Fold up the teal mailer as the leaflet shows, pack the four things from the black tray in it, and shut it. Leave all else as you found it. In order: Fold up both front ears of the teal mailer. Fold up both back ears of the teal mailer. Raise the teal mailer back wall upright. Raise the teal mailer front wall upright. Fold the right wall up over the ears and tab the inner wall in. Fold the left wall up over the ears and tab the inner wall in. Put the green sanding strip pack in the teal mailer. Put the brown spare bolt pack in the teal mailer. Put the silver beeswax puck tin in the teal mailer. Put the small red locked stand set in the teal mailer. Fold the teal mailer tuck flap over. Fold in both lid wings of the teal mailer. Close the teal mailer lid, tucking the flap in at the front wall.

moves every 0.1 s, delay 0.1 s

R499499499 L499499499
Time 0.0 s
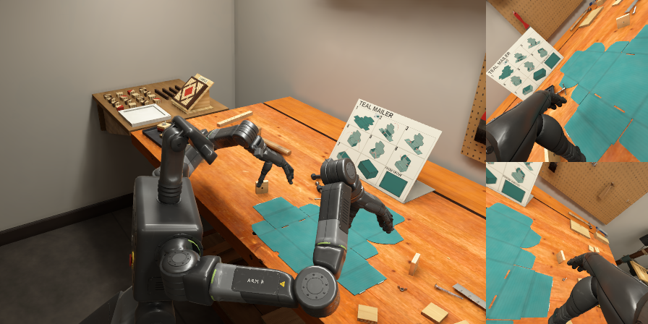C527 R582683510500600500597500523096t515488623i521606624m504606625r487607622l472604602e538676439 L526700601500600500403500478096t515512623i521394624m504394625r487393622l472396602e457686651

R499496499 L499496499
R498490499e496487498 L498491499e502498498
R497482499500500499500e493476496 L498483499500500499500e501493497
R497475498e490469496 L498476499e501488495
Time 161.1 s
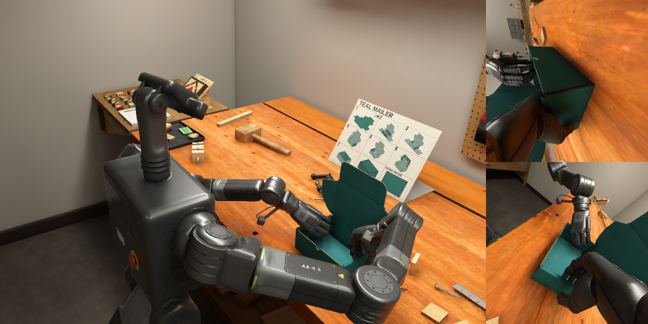C527 R583710508500600500451500587024t515526624i521565625m504565625r487566621l473570609e561661421 L561722559558566548447485584003t516460624i521441625m503442624r487444621l473445608e451695584

R503501498r501498499 L502518503502500501500
Ri500499500m500497499
Ri500500499r500498499 L501519504
Ri500500499
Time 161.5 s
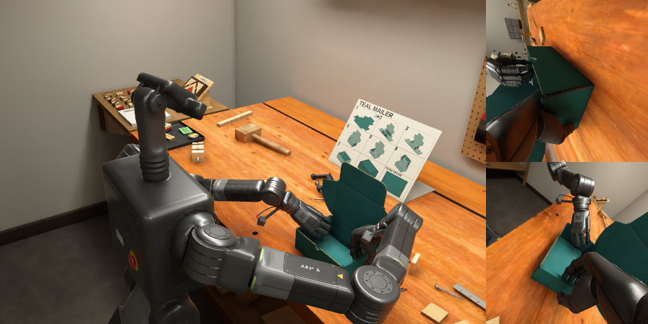C527 R583710507501600500451500587025t515526624i521566625m504566625r488566621l473570609e561661421 L561722558558566548448485584003t516460624i522442625m504443624r487444621l473445608e452695583

Rm500497499r500499500
Ri500500501m500497499
Rm500497499
Rm500497499
Rm500497499
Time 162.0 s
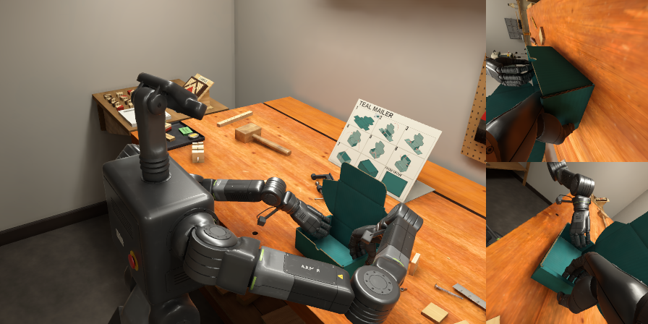C527 R583710507501600500451500587026t515526624i521567626m504567625r488567622l473570609e561661421 L561722558558566548448485584003t516460624i522442625m504443624r487444621l473445608e452695583

Rr500498499 Lt504466482i498518493r501503499
R501501499i499500499m500497499 L501517503t503473488i499513495m501506498r501502500l500499500
R500501499 L500516502502501501500t502479491i499510496m501504498r501501500
R500501499m500498499r500499500 L500515502t502483493i501508497m500503499
Lt502485495i500506498m500502499r500501500l499499501
L500514502501501500500t502487496
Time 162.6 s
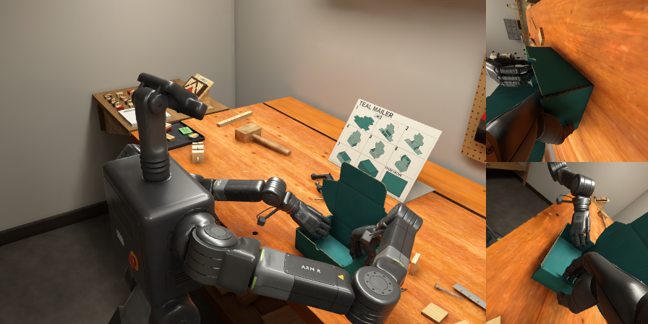C527 R583710507501600500451500587026t515526624i520567625m504567625r488568621l473570609e561661420 L561722558558566548448483584004t515461624i521442624m504443624r488444621l473445608e452695583

Lt502488496i500505499m500501500
Ri501500501m500498500 L500515502t502489496i500504499
L501516503
Lt502490497i500503499
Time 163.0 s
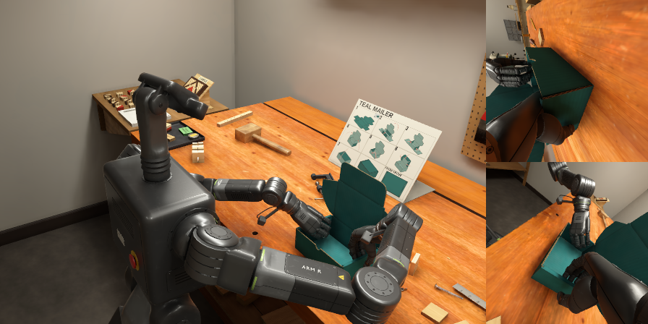C527 R583710507501600500451500587026t515526624i520568625m504567625r488568622l473570609e561661420 L561722558557566548449484584006t514462624i521442625m504443624r488445621l472444609e452695584

R501501500
Lt502490497
Ri500500499
Lt502490497
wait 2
L501515503t501494499i500502500
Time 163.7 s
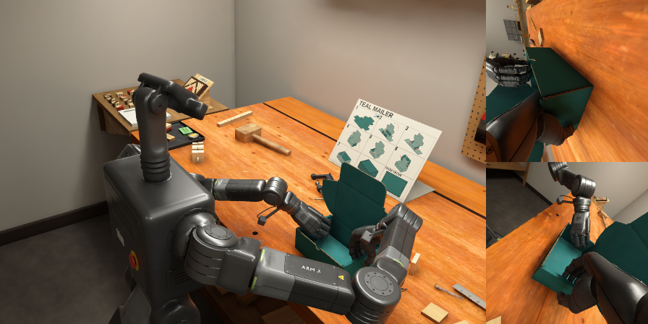C527 R583710507501600500451500587026t515526624i521568625m504567625r488568622l473570609e561661420 L561723558557567547449484584006t514463624i521442625m504443624r488445621l472444609e453695584

L501515502t500499500i500501500m501500500
Rm501498499 Lt500501500i500499500m500499500r500499500l500499500
Lt500501500i500498500m500498500r500498500l500498500
Lt500501499i500497500m499497500r500497500l500497500
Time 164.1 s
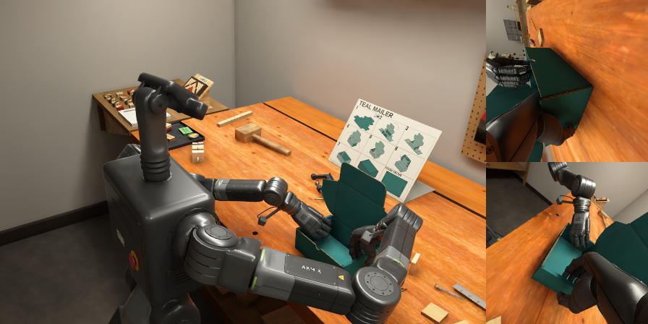C527 R583710507501600500451500587026t515526624i521568625m504567625r488568622l473570609e561661420 L561723558556568547449484585010t513466625i521441625m504442624r488444621l473443609e453695583

Lt501501499i500497500m500497500r500496500l500497500
Lt501503499i500497500m500496500r500496500l500496500
Li500499500
hold
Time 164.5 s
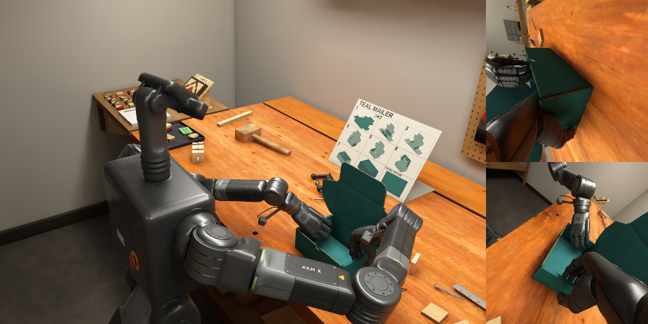C527 R583710507501600500451500587026t515526624i521568625m505567625r488568622l473570609e561661420 L561723557556568547449484585016t514469624i521438625m504438624r488440621l473439609e453695583

Rm499498500 Lt500502500i500501500
Lt500501500
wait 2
L501513504
L501514504t500499501
L501515505
